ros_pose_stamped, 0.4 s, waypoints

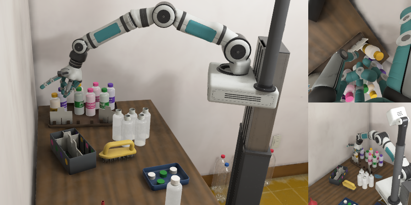R 838 86 172, 30 11 -95, 33 -94 0, 16, tips 0 -16 147, 112 -36 129, 10 13 147, -9 13 147, 20 7 93. Base. Camera 226 1565 854, 11 -90 -41, -99 -15 6
pose: {position: {x: 0.8378, y: 0.0860, z: 0.1719}, orientation: {x: -0.973, y: -0.165, z: -0.161, w: 0.027}}
gripper: {position: 0.0163}
thumb: {thumb_x: 0.0000, thumb_y: -0.0165, thumb_z: 0.1466}
index: {index_x: 0.1119, index_y: -0.0364, index_z: 0.1290}
middle: {middle_x: 0.0097, middle_y: 0.0127, middle_z: 0.1466}
ring: {ring_x: -0.0091, ring_y: 0.0132, ring_z: 0.1466}
little: {little_x: 0.0200, little_y: 0.0066, little_z: 0.0932}
base: {forward: 0.0000, left: 0.0000, turn_left: 0.000}

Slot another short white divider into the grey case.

pose: {position: {x: 0.8390, y: 0.0858, z: 0.0729}, orientation: {x: -0.972, y: -0.165, z: -0.163, w: 0.027}}
gripper: {position: 0.0166}
thumb: {thumb_x: 0.0000, thumb_y: -0.0164, thumb_z: 0.1473}
index: {index_x: 0.1117, index_y: -0.0362, index_z: 0.1288}
middle: {middle_x: 0.0098, middle_y: 0.0128, middle_z: 0.1466}
ring: {ring_x: -0.0091, ring_y: 0.0134, ring_z: 0.1465}
little: {little_x: 0.0201, little_y: 0.0066, little_z: 0.0930}
